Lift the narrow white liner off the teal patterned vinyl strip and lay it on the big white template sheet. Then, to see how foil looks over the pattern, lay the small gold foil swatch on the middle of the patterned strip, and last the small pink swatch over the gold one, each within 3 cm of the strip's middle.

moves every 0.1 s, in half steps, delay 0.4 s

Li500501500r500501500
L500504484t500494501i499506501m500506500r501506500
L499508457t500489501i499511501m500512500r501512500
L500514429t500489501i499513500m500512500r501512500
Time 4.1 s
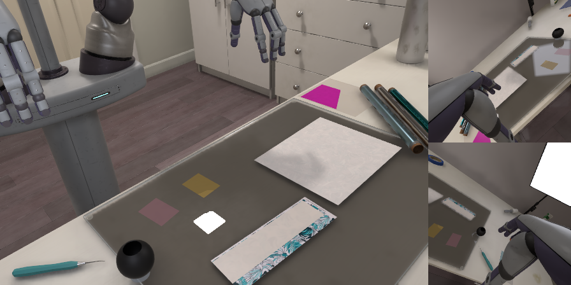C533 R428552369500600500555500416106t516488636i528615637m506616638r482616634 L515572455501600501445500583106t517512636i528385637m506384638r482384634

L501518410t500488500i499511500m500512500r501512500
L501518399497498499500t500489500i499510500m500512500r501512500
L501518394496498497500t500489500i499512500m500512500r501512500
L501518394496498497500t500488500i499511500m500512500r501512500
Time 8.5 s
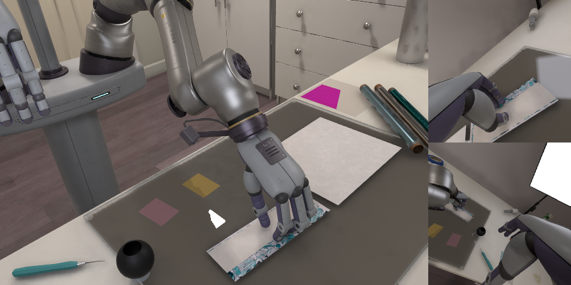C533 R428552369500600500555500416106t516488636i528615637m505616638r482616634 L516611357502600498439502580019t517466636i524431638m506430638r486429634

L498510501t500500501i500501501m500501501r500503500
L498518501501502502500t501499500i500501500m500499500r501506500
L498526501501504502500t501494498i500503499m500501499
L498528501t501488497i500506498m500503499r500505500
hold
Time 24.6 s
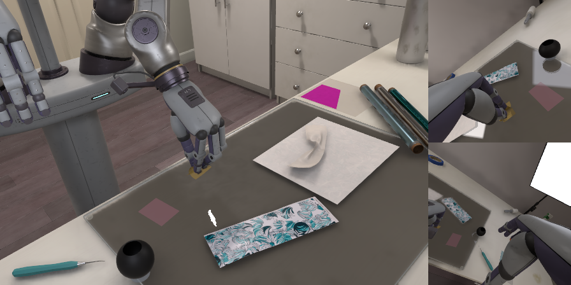C533 R428552369500600500555500416106t516488636i528615637m505616638r482616634 L485602390500600501429499570000t516458638i523445638m506447638r488447634

L574498422499508498500
L567498426499508498500
L560500435499508498500
L554510440499508498500
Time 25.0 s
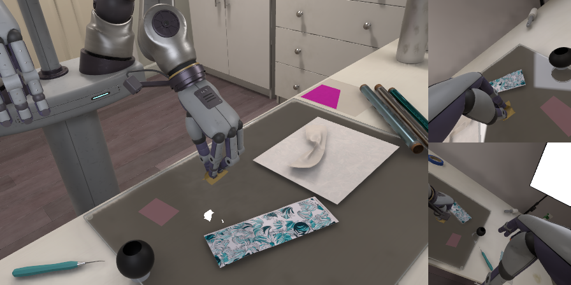C533 R428552369500600500555500416106t516488636i528615637m505616638r482616634 L496599378499600501431498573000t516458638i523445638m506447638r488447634

L544526452499506498500
L532540464499504498500
L517548481
L505546493499502498500
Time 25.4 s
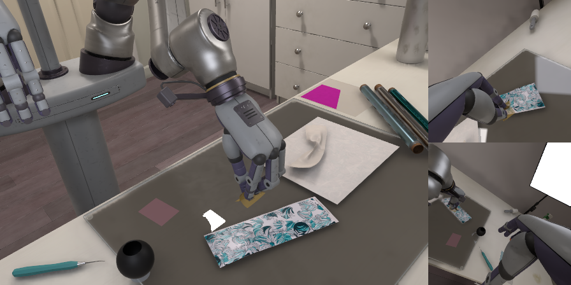C533 R428552369500600500555500416106t516488636i528615637m506616638r482616634 L510599363499600502436498577000t516458638i523445638m505447638r488447634

L503536498
L502526499
hold
hold
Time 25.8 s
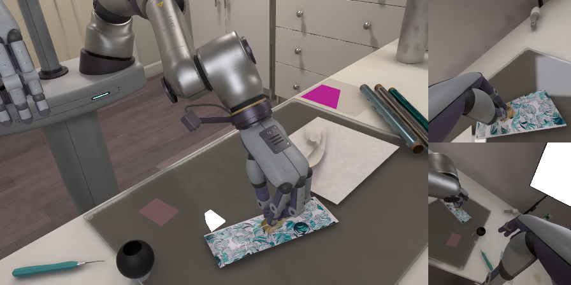C533 R428552369500600500555500416106t516488636i528615637m505616638r482616634 L516608357499600502438498579000t516458638i523445638m506447638r488447634

R477500479500506500500 L495512507i500505498m500501499
R452500458500514500500 L489512513t501495498i500499500m500496500r499494501
R442500452500516500500 L488512516t501506499i501491501m500488501r499489500
R447500458500514500500 L490508515t501513499i501485499m500484501r498477502
